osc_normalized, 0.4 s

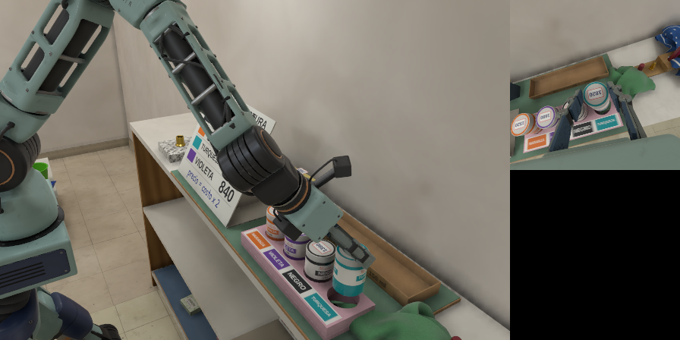R 508 -384 156, 68 -6 -73, -8 -100 1, 56. Base. Camera 69 -786 597, 46 76 -46, 86 -51 1

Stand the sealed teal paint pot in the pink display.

[-0.040, -0.004, -0.033, -0.002, 0.001, 0.057, 0.31, 0.000, 0.000, 0.000]
